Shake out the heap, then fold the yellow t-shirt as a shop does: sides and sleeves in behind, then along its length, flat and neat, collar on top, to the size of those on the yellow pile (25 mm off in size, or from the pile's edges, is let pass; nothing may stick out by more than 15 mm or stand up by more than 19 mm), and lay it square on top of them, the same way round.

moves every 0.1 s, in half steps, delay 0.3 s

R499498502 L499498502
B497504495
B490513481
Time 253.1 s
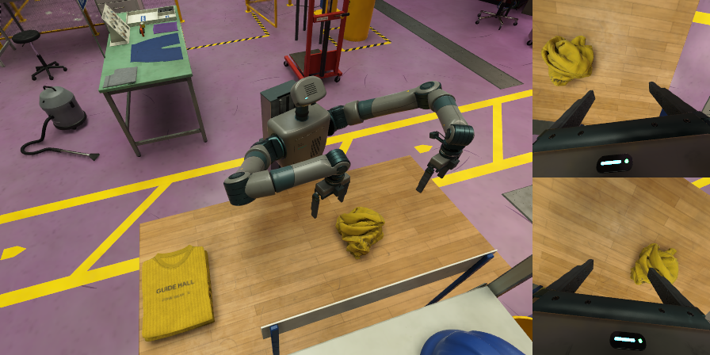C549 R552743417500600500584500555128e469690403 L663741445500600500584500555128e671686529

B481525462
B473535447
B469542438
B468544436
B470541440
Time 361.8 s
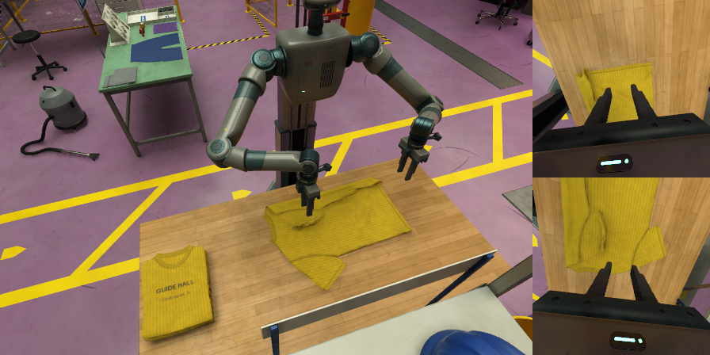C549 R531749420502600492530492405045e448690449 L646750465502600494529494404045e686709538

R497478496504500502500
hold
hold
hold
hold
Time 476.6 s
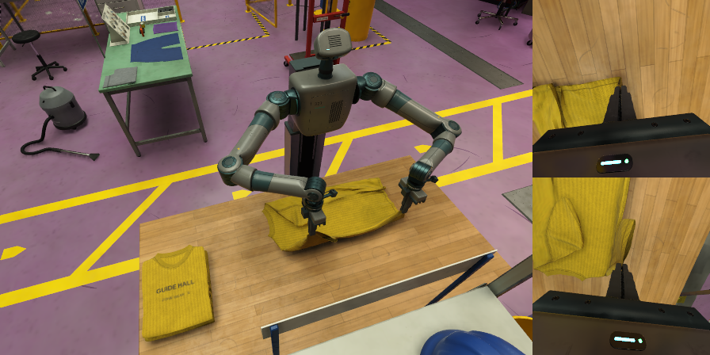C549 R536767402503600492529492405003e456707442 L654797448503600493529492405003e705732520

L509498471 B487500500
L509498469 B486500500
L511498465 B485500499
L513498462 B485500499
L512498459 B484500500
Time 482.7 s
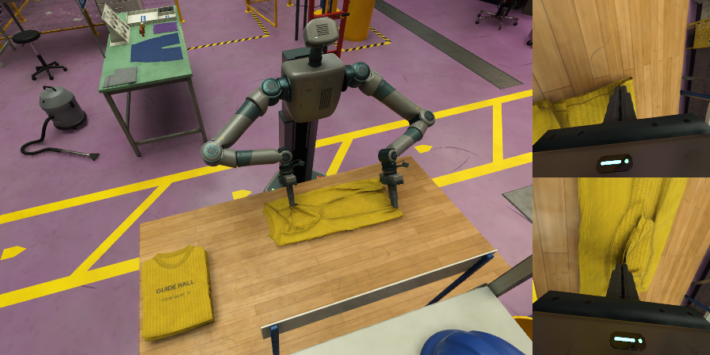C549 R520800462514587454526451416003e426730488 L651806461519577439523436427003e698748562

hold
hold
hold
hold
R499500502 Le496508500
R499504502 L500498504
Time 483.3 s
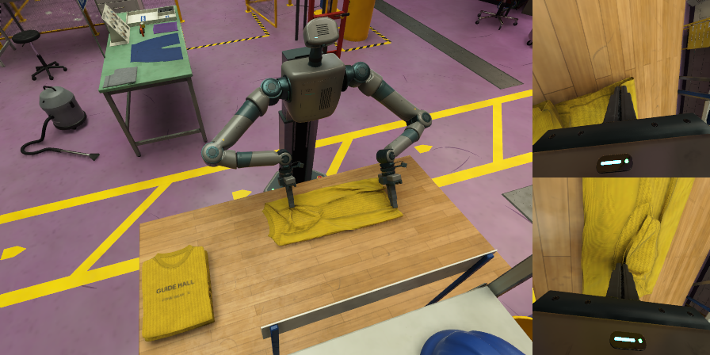C549 R520805463515587452525450417003e426733490 L651808461520574436522433429003e696752566

R498508504 Le492518507
R500510504 L500498504501500498500e490520506
Le491518504
L499498502
hold
hold
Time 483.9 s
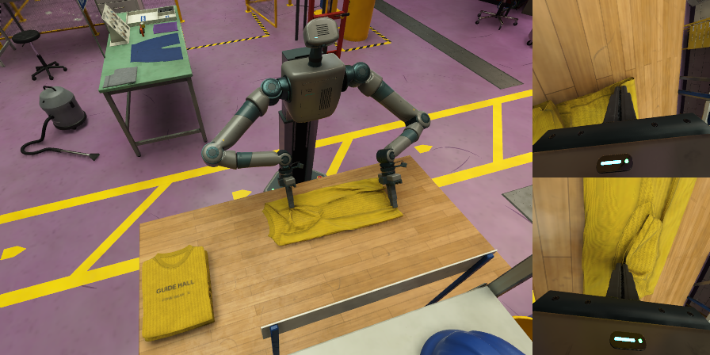C549 R519806463515587452525450417003e426734490 L651808462520574436522433429003e696754567

R499498502
hold
R499498502499498502519 L499498502500500500519
hold
L499498502499500502500
R498498504 L500498504
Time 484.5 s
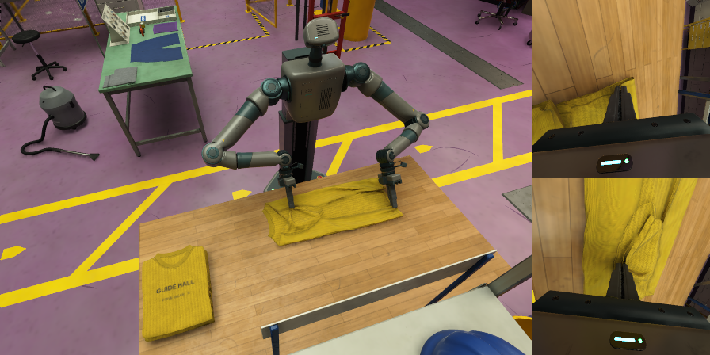C549 R519806463515587452525450417003e426734490 L651808462520574436521433429003e695756567

R498498504498500499500
hold
R500498504 L498496504
hold
hold
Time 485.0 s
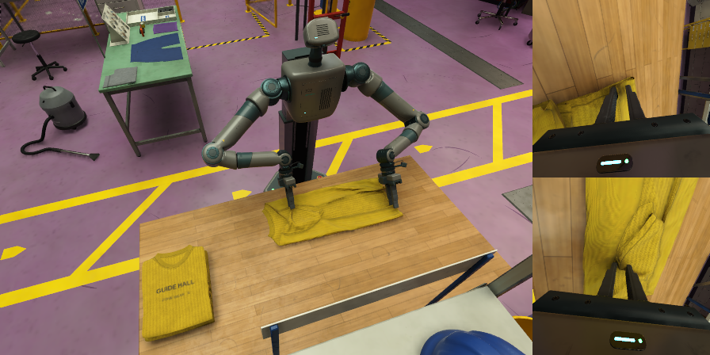C549 R519806463515586452526450418022e426734490 L651808462520574436522433429022e695755567

hold
R498494508506500501503 L498492508504500502503
R495488513513500505500 L496486516510500503500
R492478523525502508500 L493474526518500505500
R491468529533502510505 L490466533523500508505
R493460526537502510500 L491460531529500509500
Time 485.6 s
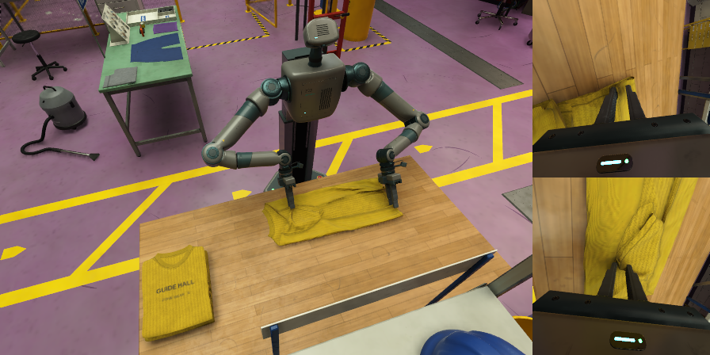C549 R519806464515587452526450417023e426734490 L650808462519574436522433429025e695755567

R494456520537500510500 L493458526535500511500
R496452512537500510500 L494454520541500512500
R497452510537500510515e524454467 L494452515543500513515e497450440
R500450509536500512500 L494452515543502513500
R503448506533502510500 L495450513541504512500
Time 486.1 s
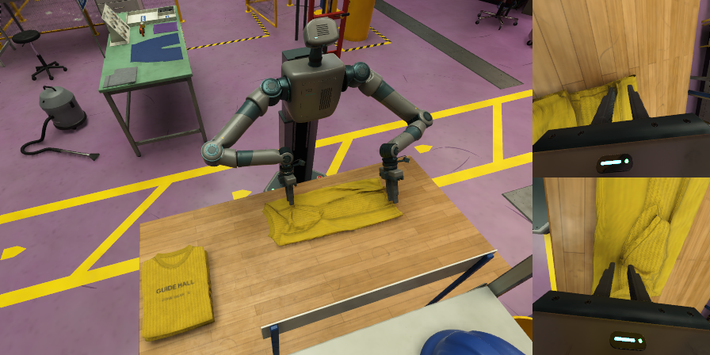C549 R518802467510594468527466410030e428728486 L649803467517583446525444421030e697750563

R514442498526512507500 L499450511534514509500
R525434491516524504500 L503450506527526505500
R535430484509534500500 L507452504521534502500
R539428482504540500500 L511454501520538501500
R541428478504542500500 L510454498518540500500
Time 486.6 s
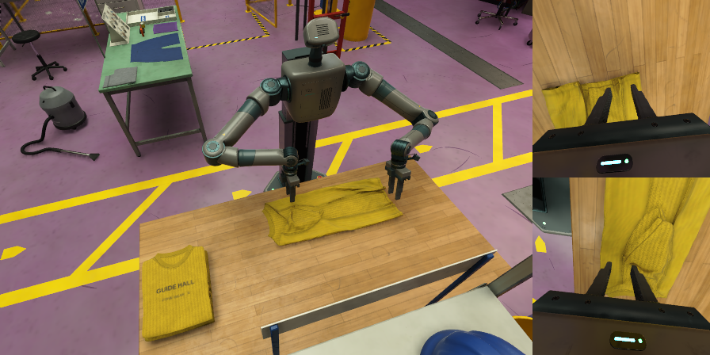C549 R518792469502600493528492404045e432720480 L648793469508596473527472408045e696741553

R541428478504542500500 L510454498519540499500
R542428479504540500500 L510454498518540500500
R541428478502540501500e553464467 L510454498518540500500
R542428479502540501500e548460469 L511454501518540500500
R540430480503540499500e549462471 L511454501516540499500e494452468
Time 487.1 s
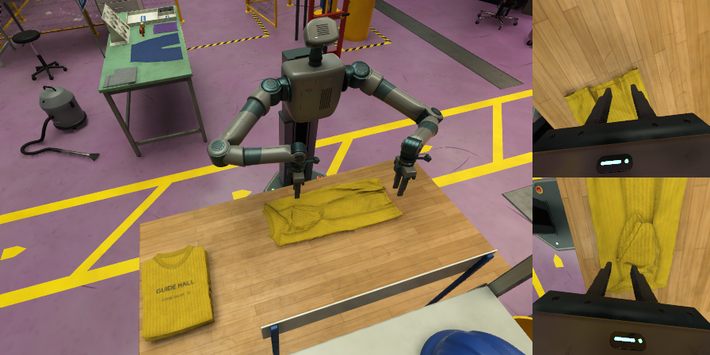C549 R525779465501600497506497400045e441715474 L650785469502599484506484401045e697734548

R536440483503534499500 L511460501514534498500e497446471
R528452485503528499500 L507466499512528499500e499448477
R517468493 L504478502
hold
hold
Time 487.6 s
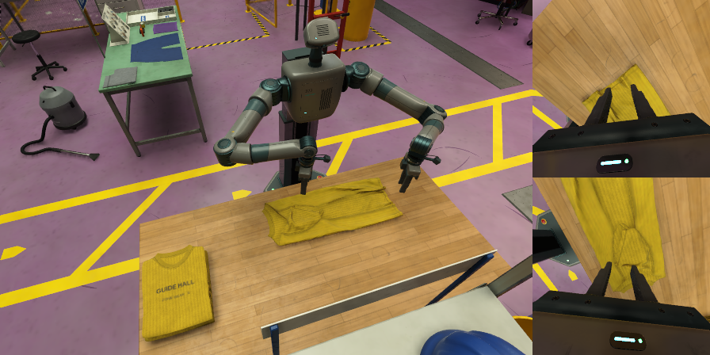C549 R533766461500600499479499402045e449708469 L652777469500600496479496402045e696726542

hold
hold
hold
hold
hold
R499500502
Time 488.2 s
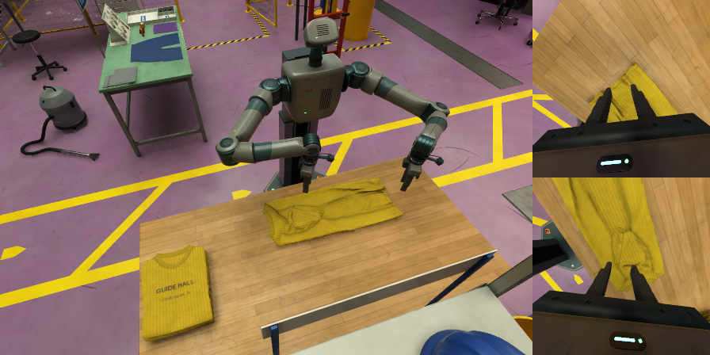C549 R536761459500600500469500405045e452706467 L653774469500600500470500405045e696721541

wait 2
B503503500
B511512501
B522524501
B531534502
B535539502
B535538503
B529532502
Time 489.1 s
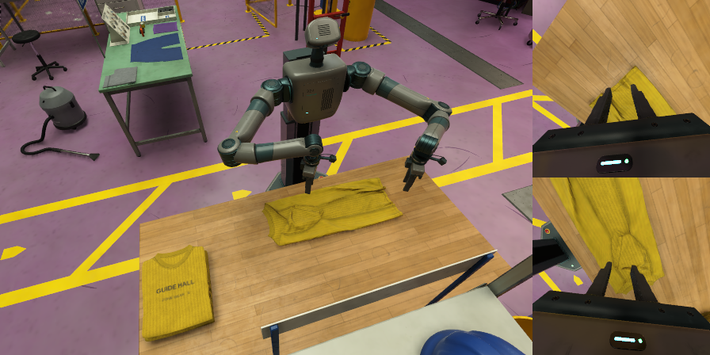C549 R538761458501600500470500405045e458706464 L655773468500600500470500405045e702721538

B518520501
hold
hold
hold
R500500500
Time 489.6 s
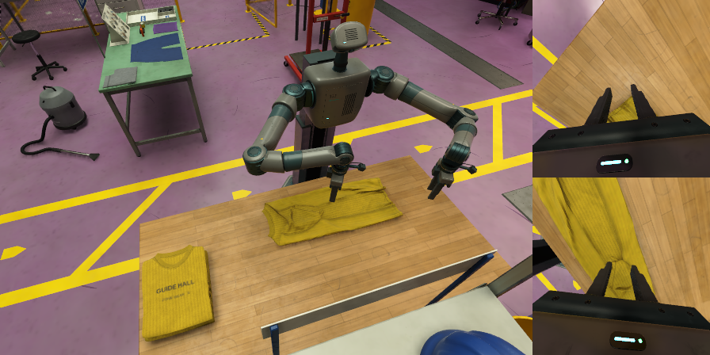C549 R564762446500600501470500404045e480706454 L681774457499600500471500404045e723721530

hold
hold
hold
hold
hold
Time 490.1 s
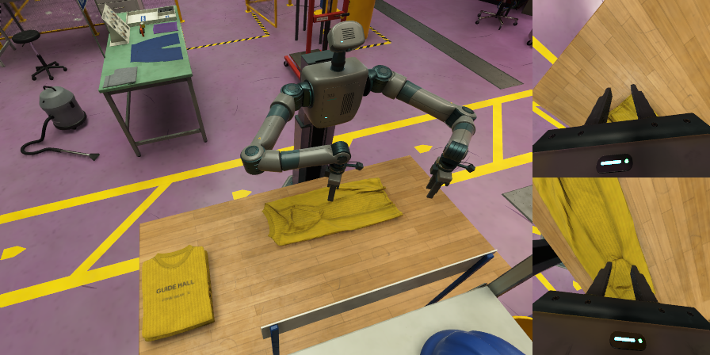C549 R563761446500600500470500405045e479706454 L680773457500600500471500404045e723721529

hold
hold
hold
hold
R510502512500504500497 L494500503500504500497
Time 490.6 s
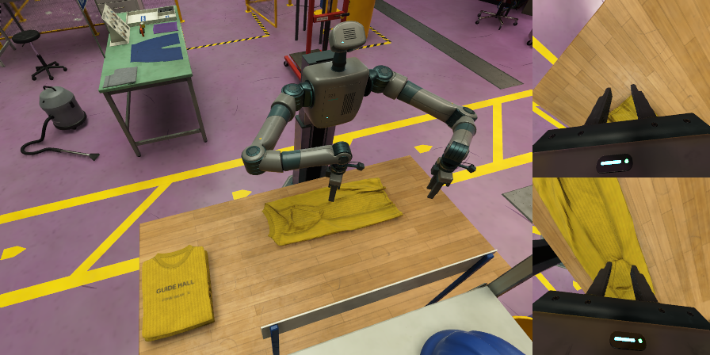C549 R563761446500600500470500405045e480706454 L680773457500600500471500404045e723721529

R524504524497510501500 L487502502499510502500
R544510541497516501497 L478506502497520501497
R560514554497522501500 L473508504497526501500
R571518564497526501497 L469508504497530501497
R573518567496528503500 L466510505496532503500
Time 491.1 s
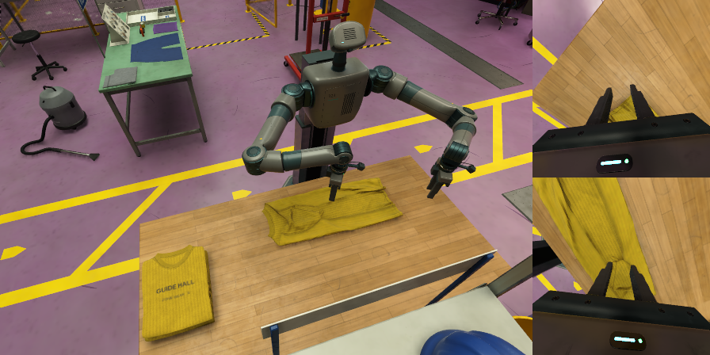C549 R564762447500600500469500405042e481706453 L680774457500600500469500405042e723722529

R574518570496528503500 L464510504496534503500
R574518570496528503500 L464510504496534503500
R576520571497528501500 L464510504496534503500
R575520568497528501500e602508486 L464510504496532503500
R575520568497528501500e601488487 L462510503496532503500
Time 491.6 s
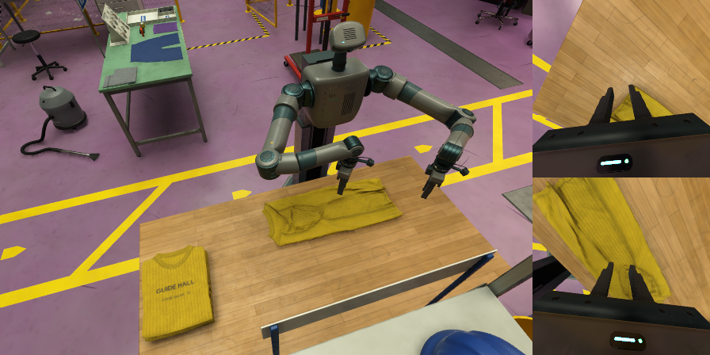C549 R577765458498600498454497412036e495709449 L674776458498600498451498413036e722723528

R575518568497528501500e602478490 L462510503496532503500
R575518568497528501500e608484495 L464508504496534503500
R575518568497528501497 L464510504496534503500
R576522567497528501500 L466512505496532503500
R576526562496526503500 L469516504496528503500
